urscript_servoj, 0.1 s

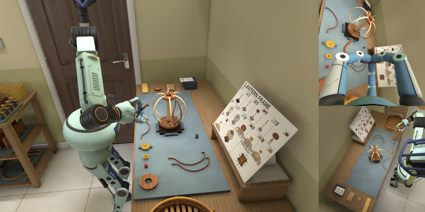R joints 76 30 99 52 103 -82, 265 -319 366, 58 72 -39, 80 -41 44, 4, tips 0 -9 131, 7 2 131, -13 7 132. Torso joints 307. Base. Camera 310 -1094 851, 4 85 -52, 100 -7 -5
servoj([1.3314, 0.5192, 1.7231, 0.9049, 1.7959, -1.4353])
rq_move(247)
set_thumb([0.000, -0.009, 0.131])
set_index([0.007, 0.002, 0.131])
set_middle([-0.013, 0.007, 0.132])
set_torso([0.307])
set_base([0.000, 0.000, 0.0000])

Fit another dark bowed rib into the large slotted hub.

servoj([1.2706, 0.4072, 1.6568, 0.8425, 1.8181, -1.5271])
rq_move(255)
set_thumb([0.000, -0.006, 0.129])
set_index([0.000, 0.004, 0.128])
set_middle([-0.002, 0.000, 0.124])
set_base([0.000, 0.000, 0.0001])
